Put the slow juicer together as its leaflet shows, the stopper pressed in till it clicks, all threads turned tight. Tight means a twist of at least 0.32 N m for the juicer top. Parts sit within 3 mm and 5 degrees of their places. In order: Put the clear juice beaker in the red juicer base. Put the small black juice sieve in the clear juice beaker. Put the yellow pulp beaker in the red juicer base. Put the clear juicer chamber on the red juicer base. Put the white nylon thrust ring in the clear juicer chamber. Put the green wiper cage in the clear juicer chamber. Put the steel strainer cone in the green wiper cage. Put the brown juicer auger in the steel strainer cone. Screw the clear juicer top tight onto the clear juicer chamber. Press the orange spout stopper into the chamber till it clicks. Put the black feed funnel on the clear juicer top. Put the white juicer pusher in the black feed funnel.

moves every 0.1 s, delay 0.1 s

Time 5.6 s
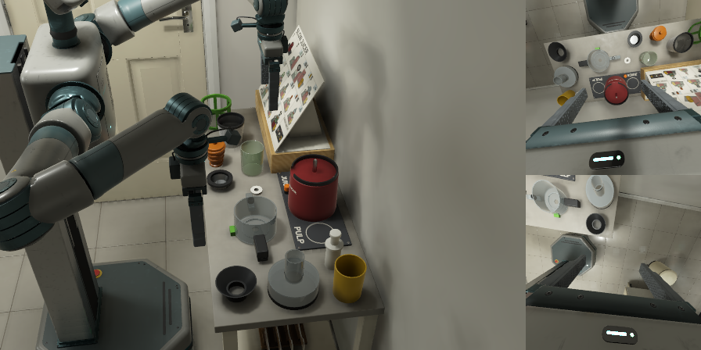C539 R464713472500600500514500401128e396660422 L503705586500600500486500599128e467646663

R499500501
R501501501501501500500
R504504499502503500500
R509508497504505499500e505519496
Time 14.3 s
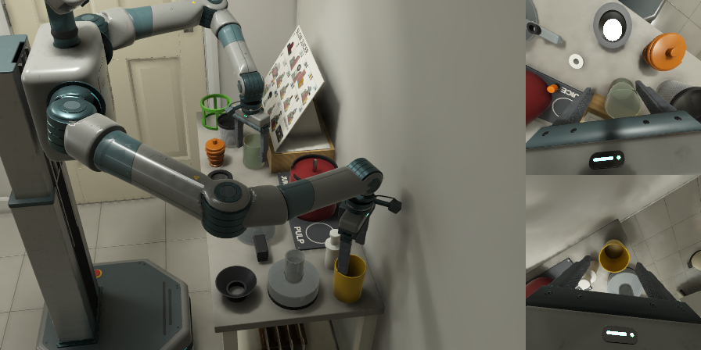C539 R556776504500600500451500413108e478702471 L490794639500600500429499570104e454694710

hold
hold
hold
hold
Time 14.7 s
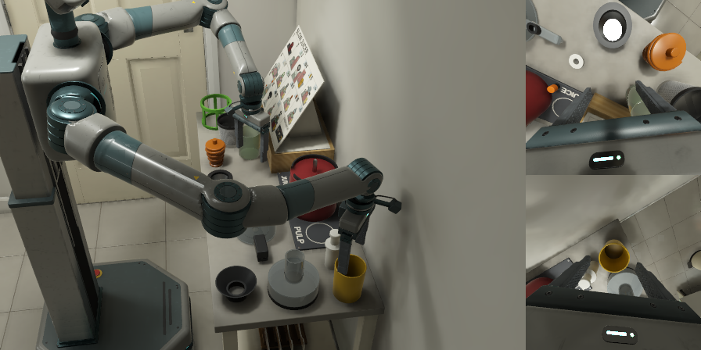C539 R556776504500600500451500413108e478702471 L490794640500600500429500570104e454694710

hold
hold
L499495500
L499488500
L499477500
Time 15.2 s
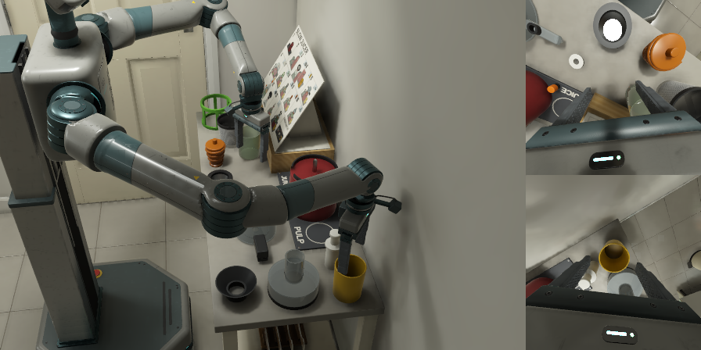C539 R557776504500600500451500413108e478702471 L490793639500600500429500570104e454694710

L499467501
L498463506500506500500
L497463513500513500500
L496468524500525500500
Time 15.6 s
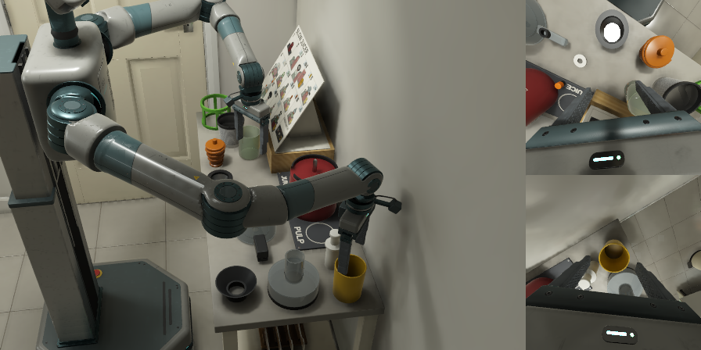C539 R556776504500600500451500413108e478702471 L490783641500600500432500574104e452688712

L495473533500535500500e478481524
L495480540500544500500e474484527
L494485544500547500500
R499499501 L494492542500545500500
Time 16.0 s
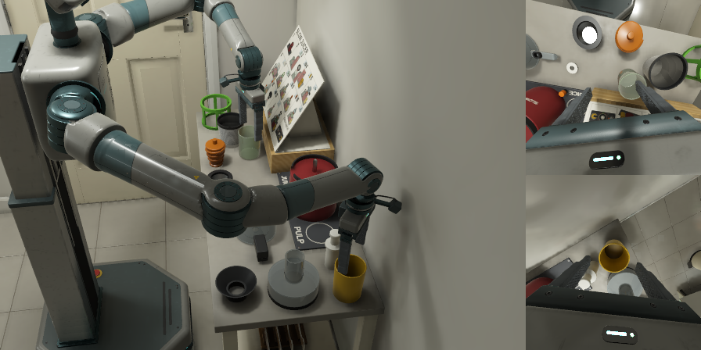C539 R556776504500600500451500413108e478701471 L488775652500600500467500594104e445683721

L494497537500540500500
L496504527500530500500
L497510518501520500500
L498511510501511500500
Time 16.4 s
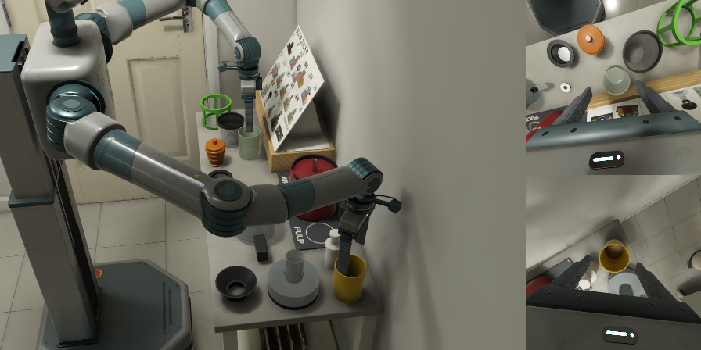C539 R557776505500600500451500413108e478701471 L487776661500600499503501600104e438683726

L498509504
L499505501
hold
L499501500
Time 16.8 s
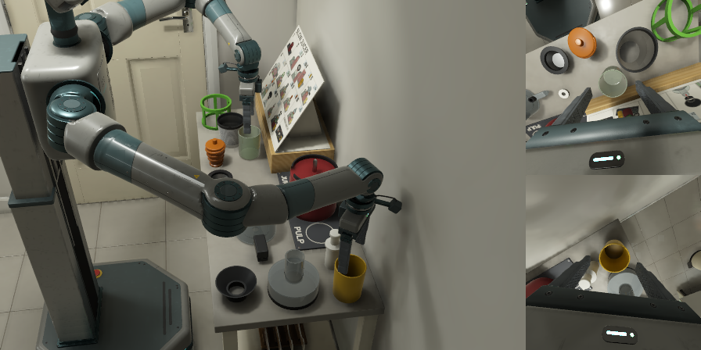C539 R557776505500600500451500413108e478701471 L487778662500600500508500600104e438684727

hold
hold
hold
L499503500
L499509500
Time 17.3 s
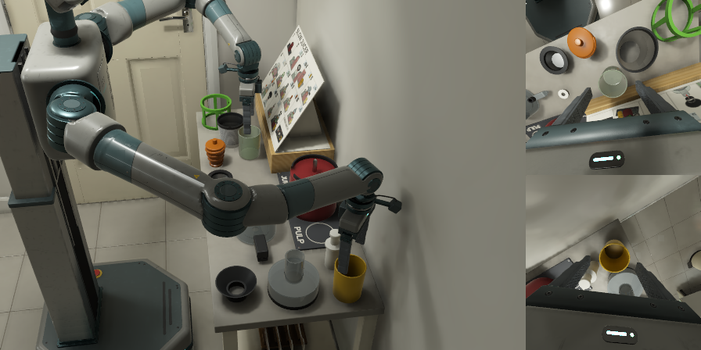C539 R557776505500600500451500413108e478701471 L487779662500600500508500600104e438684727

L499519500
L499528500
L499533500e507517494
L499532500e507515494
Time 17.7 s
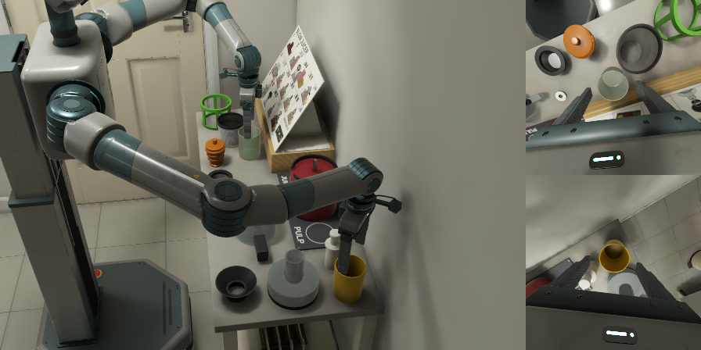C539 R557776505500600500451500413108e478701471 L487786662500600500508500600104e439688726

L499526500
L499518499
L499511500
L499505500
